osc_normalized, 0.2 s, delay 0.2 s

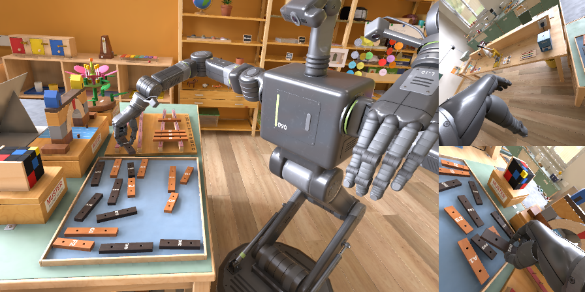R 425 -487 109, -1 0 -100, 99 -16 -1, 9, tips 15 30 124, 16 66 125, 7 44 68, -10 41 60, -21 40 55. L 415 341 403, 0 0 -100, -100 0 0, 96, tips 15 12 123, 21 -106 124, 4 -106 125, -13 -107 122, -28 -104 102. Base. Camera 805 450 586, -60 -67 -44, -76 65 7

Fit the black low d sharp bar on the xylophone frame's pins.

[0.019, -0.160, 0.000, 0.006, 0.008, 0.212, 1.00, 0.000, 0.000, 0.000, 0.000, 0.000, 0.000, 0.000, 0.000, 0.000, 0.000, 0.000, 0.000, 0.000, 0.000, 0.000, 0.002, -0.002, 0.000, 0.000, 0.000, 0.000, -1.00, 0.000, 0.000, 0.000, 0.000, 0.000, 0.000, 0.000, 0.000, 0.000, 0.000, 0.000, 0.000, 0.000, 0.000, 0.000, 0.000, 0.000, 0.000]
